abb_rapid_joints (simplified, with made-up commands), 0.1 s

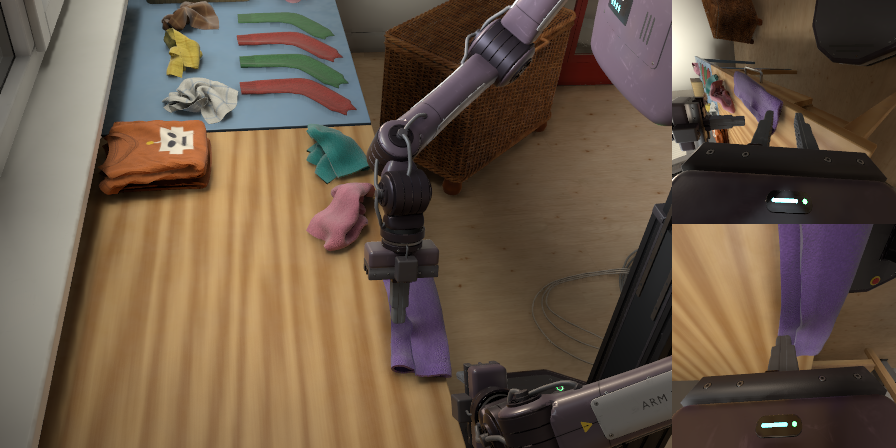R joints 21 13 -48 74 -55 -45 9, 410 36 822, 4 34 -94, -100 0 -4, 0. L joints 2 42 -28 72 -65 10 76, 337 189 813, 0 -77 -64, 0 64 -77, 30. Torso joints 887. Base. Camera 645 842 1717, -12 -75 -65, -99 13 3
T_ROB_R: MoveAbsJ [21.0,12.8,-48.1,74.2,-54.9,-45.2,9.0], v10, fine, tool0;
T_ROB_R: g_MoveTo 0.0;
T_ROB_L: MoveAbsJ [2.2,41.9,-28.2,72.3,-64.5,9.8,75.6], v10, fine, tool0;
T_ROB_L: g_MoveTo 29.6;
Set_torso [887.1];
Set_base [0.0,0.0,0.0];

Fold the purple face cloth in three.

T_ROB_R: MoveAbsJ [21.4,12.2,-48.5,72.8,-54.0,-44.8,8.2], v60, fine, tool0;
Set_base [0.2,0.0,0.0];
